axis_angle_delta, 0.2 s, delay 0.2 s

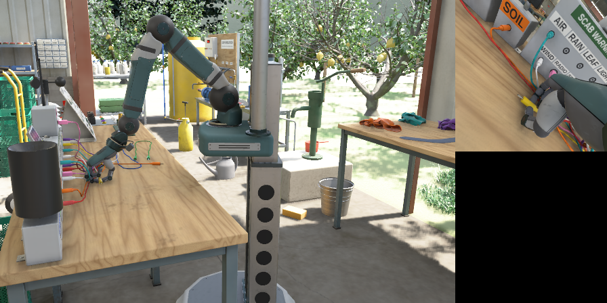R 506 171 -5, 0 0 -100, 94 33 0, 1, tips 18 34 106, 19 57 107, 6 43 72. Base. Camera 65 1558 482, -1 -97 -25, -100 1 1

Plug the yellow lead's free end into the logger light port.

position: -0.9 -0.1 0.1; rotation: 0.55 0.16 -0.82 11.2; gripper: 0.0; thumb: 0.0 0.4 -0.2; index: 0.1 -0.4 -0.2; middle: 0.0 0.0 -0.5
base: 0.0 0.0 0.0
